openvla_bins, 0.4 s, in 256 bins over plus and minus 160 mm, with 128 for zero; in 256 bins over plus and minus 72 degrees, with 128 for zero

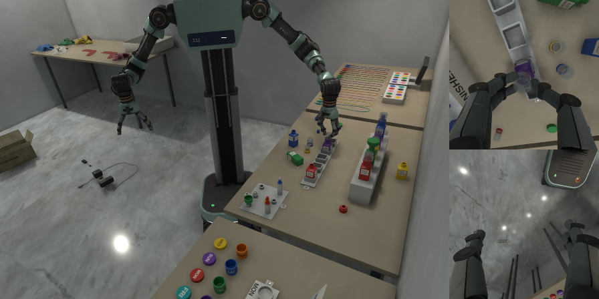R -427 -96 1448, 9 83 55, 98 -18 11, 126, tips 0 -75 146, 12 74 147, -12 74 147. L 494 -75 1453, 13 85 51, -58 -35 74, 19, tips 0 18 145, 12 -17 146, -12 -18 146. Base. Camera 897, -9 -83 -55

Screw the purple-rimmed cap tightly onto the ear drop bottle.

128 128 128 128 128 128 255 128 128 128 128 128 128 128 128 128 128 131 130 128 128 128 8 128 128 128 128 128 128 128 128 128 128 128 128
